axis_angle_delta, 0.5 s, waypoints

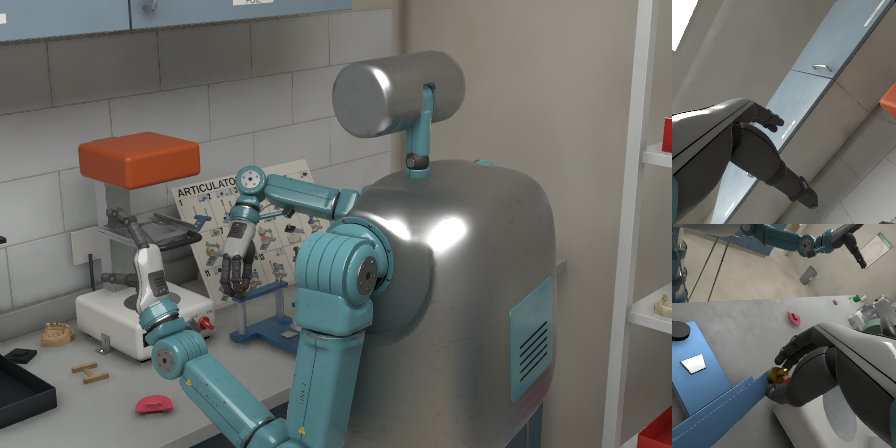R 543 -180 1023, 0 0 -100, -17 99 0, 30, tips 15 24 125, 24 69 125, 7 70 125. L 497 217 1236, 97 -6 22, 23 8 -97, 96, tips 15 12 123, 21 -106 124, 4 -106 125. Base. Camera -610 1304 1735, 50 -81 -29, -85 -52 -1

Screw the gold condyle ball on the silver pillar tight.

right position: 0.0 0.0 0.0; rotation: -0.14 -0.98 -0.11 0.2; gripper: 1.8; thumb: 0.0 0.6 0.0; index: 0.0 -0.5 0.0; middle: 0.0 -0.5 0.0
left position: 0.0 0.0 0.0
base: 0.0 0.0 0.0
